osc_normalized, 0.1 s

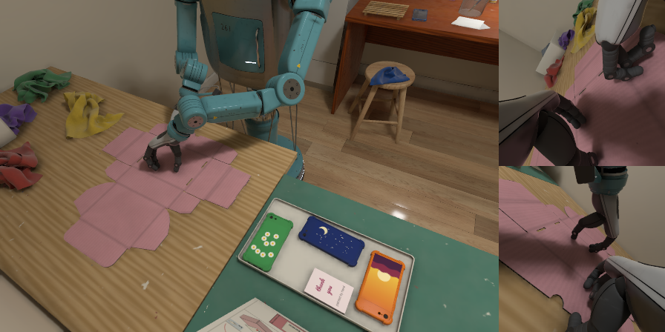R 464 -32 -1, 8 -1 -100, 99 -7 8, 28, tips 15 16 107, 16 74 108, 6 44 74. L 608 12 17, 26 5 -97, -36 93 -5, 48, tips 9 -15 123, 19 -79 125, 4 -79 125. Base. Camera 960 566 664, -54 -38 -75, -51 86 -6

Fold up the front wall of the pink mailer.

[0.000, 0.000, 0.000, 0.000, 0.000, 0.000, 0.77, 0.000, 0.000, 0.000, 0.000, 0.000, 0.000, 0.000, 0.000, 0.000, 0.000, 0.000, 0.000, 0.000, 0.000, 0.000, -0.01, 0.000, 0.000, 0.000, 0.000, 0.000, 0.000, 0.000, 0.000, 0.000, 0.000, 0.000, 0.000]
